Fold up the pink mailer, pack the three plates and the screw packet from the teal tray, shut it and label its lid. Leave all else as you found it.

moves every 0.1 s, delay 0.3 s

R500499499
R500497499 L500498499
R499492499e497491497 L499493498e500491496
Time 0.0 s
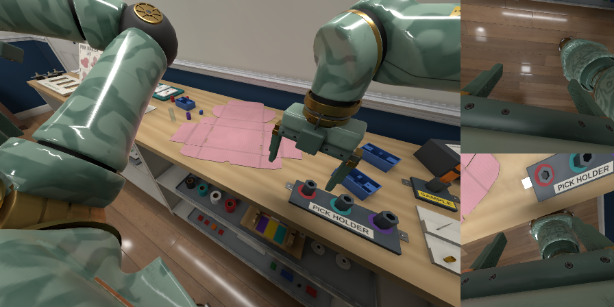C543 R533565299500600499578499437110e579509243 L398551302500600499578500437110e463512330 E539543

R499486499e494484495 L499487498e500485494
R499480498501500499500e492479494 L498482498501500499500e501481493
R499477498e492477493 L499478498e502478491
R500474499e491474493 L500474499e503475489
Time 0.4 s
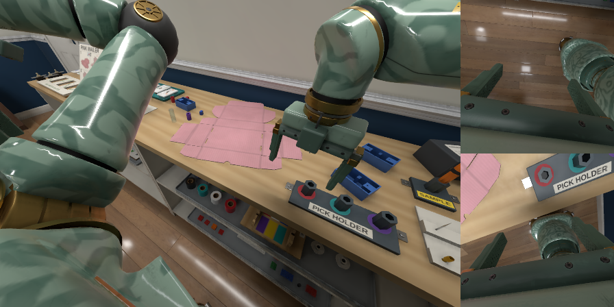C543 R533565300500600499578499437110e579509243 L398550302500600499578500437110e463512330 E539543

R500472499e490473493 L500473499e504475489
R499476499e491476494 L499476499e504478490
R499481500e493480495 L500481500e502482492
R500480500e493480495 L500479501e503481492
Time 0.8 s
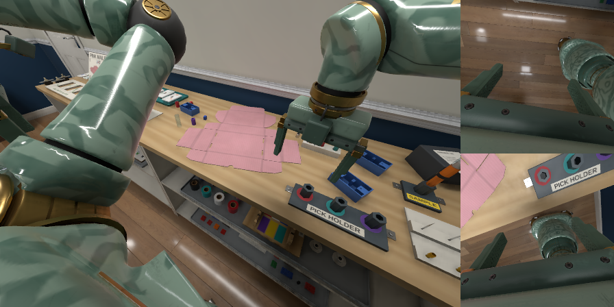C543 R537563304501600500578499437110e578508244 L401550306501600500578500437110e467512330 E539543

R501479500e493480495 L500479500e502481492
R500481499e494482496 L500481498e502482493
R500481499e494481496 L500481499e502482493
R500480500e493480496 L500480500e502481493
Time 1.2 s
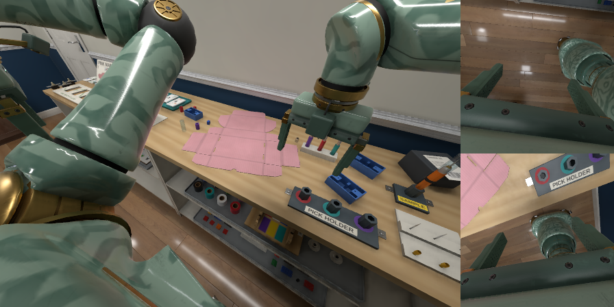C543 R539563307501600500578499437110e578507245 L404549310501600500578500437110e471512330 E539543

R500479500e492479496 L500478500e502480492
R500480500e493481496 L500479500e502481493
R500482500e494482497 L500482500e502483494
R501480500e494480497 L500480500e502482493
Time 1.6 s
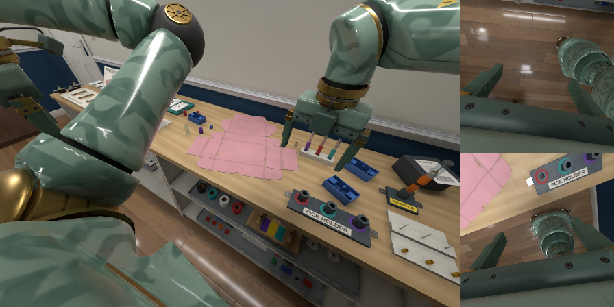C543 R542564311501600499578499437110e578508247 L407550313501600500578500437110e475513330 E539543

R500479500e493480497 L500478500500500500500e502480493
R500481500e494481497 L501480500e503482493
R501486500e495484498 L501485500e503486495
R501493500e497490499 L500492500e502492497
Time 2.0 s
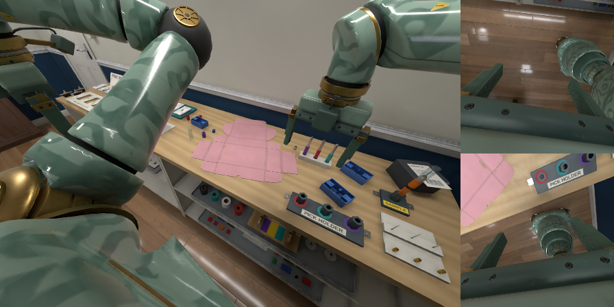C543 R545565314501600499578499437110e577509249 L410550317501600500578500437110e478514330 E539543

R500497500500500501500 L500497500499500500500e501497499
hold
hold
hold
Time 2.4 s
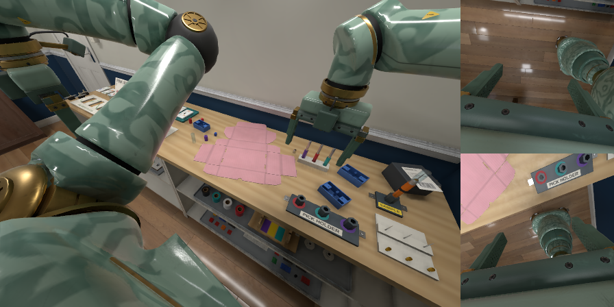C543 R547567316501600499578499437110e576509250 L412552319500600500578500437110e481514330 E539543

hold
B501503501
R500499500 L500499500 B502511503
B504520505
L497501502500500500500 B506529508
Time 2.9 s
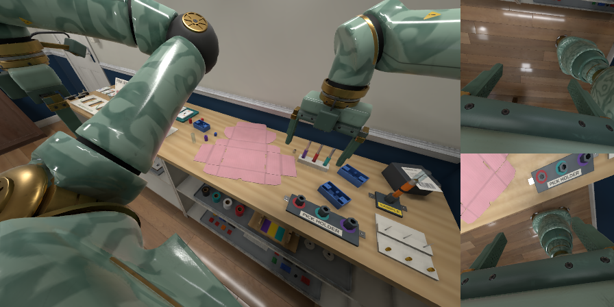C543 R547566316500600499578500437110e577509250 L412552319500600499578499437110e481514330 E539543

B507537511
B508544512
B509550513
B510553514
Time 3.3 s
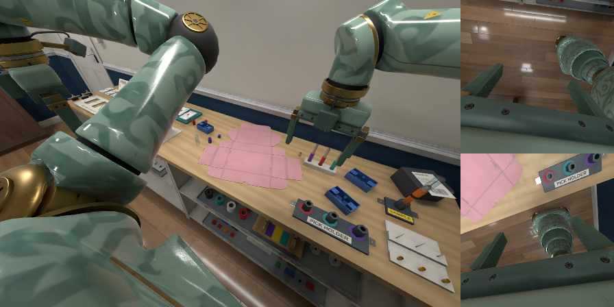C542 R547566316500600500578500437110e576509250 L412552319500600499578500437110e481515331 E539543

B510554515
B510555516
B510553515
B510549514
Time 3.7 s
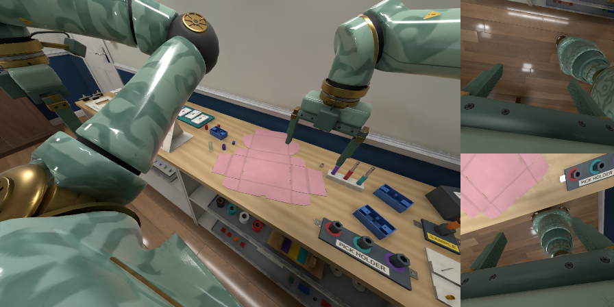C543 R547566316500600499578500437110e577509250 L412552319500600499578500437110e481515330 E539543

B509545512
R501499498500500500500 B507539510
B505531508
B504522507
